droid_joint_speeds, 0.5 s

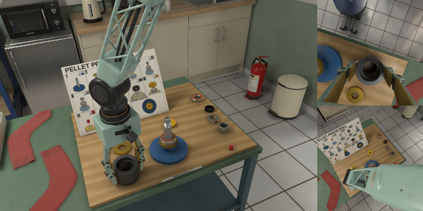R joints -40 58 93 0 29 29, 678 534 47, 0 0 -100, -19 98 0, 88. Torso joints 262. Camera 84 617 719, 77 -28 -57, -38 -92 -5

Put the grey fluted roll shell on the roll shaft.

[0.01, -0.05, 0.03, 0.04, 0.01, -0.05, 0.55, 0.000]
